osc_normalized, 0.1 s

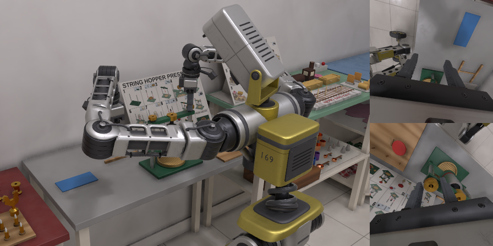R 418 -47 236, 0 0 -100, -70 71 0, 39. L 384 332 231, 0 0 -100, 100 -6 0, 59. Base. Camera -699 970 854, 68 -60 -42, -65 -76 3

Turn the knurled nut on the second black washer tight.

[0.000, 0.000, 0.000, 0.000, 0.001, -0.308, 1.00, 0.000, 0.000, 0.000, 0.000, 0.000, 0.000, -0.07, 0.000, 0.000, 0.000]
